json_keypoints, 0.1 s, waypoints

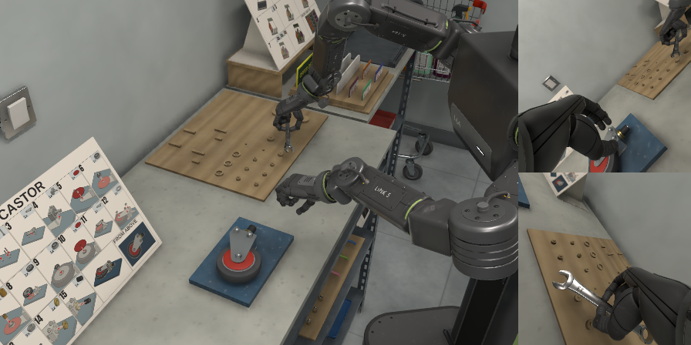R 457 -373 75, 0 0 -100, 99 -13 0, 2, tips 15 28 92, 16 47 91, 5 38 52, -9 36 47, -19 35 43. L 519 40 157, 22 -19 -96, -72 63 -29, 24, tips 13 -21 105, 20 -57 105, 5 -57 105, -8 -34 56, -17 -33 50. Base. Camera 709 924 938, -10 -79 -61, -99 13 0
{"right": {"points": [456.5, -372.3, 195.3, 445.7, -371.3, 75.2, 467.6, -374.3, 75.3], "thumb": [15.0, 27.7, 91.9], "index": [15.5, 46.8, 91.3], "middle": [5.4, 38.2, 52.3], "ring": [-8.6, 35.7, 47.3], "little": [-18.6, 35.0, 42.9]}, "left": {"points": [492.1, 63.1, 271.6, 503.1, 53.8, 150.5, 534.6, 26.3, 163.4], "thumb": [12.6, -20.8, 104.6], "index": [19.7, -57.3, 105.4], "middle": [5.4, -57.2, 105.1], "ring": [-8.0, -33.9, 55.6], "little": [-17.4, -32.7, 50.1]}, "base": [0.0, 0.0, 0.000]}

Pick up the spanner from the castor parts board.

{"right": {"points": [402.7, -336.1, 195.0, 392.3, -334.7, 75.1, 412.1, -337.6, 75.0], "thumb": [16.7, 37.7, 86.2], "index": [16.7, 40.3, 88.1], "ring": [-8.7, 36.0, 47.6], "little": [-18.1, 35.0, 43.6]}, "left": {"points": [492.1, 62.1, 271.5, 503.3, 52.8, 150.4, 534.6, 25.4, 163.3], "thumb": [12.2, -21.4, 104.2], "index": [19.7, -57.5, 105.4], "middle": [5.3, -57.4, 105.1], "ring": [-8.1, -33.3, 55.3], "little": [-18.1, -32.7, 49.5]}, "base": [0.0, 0.1, 0.000]}
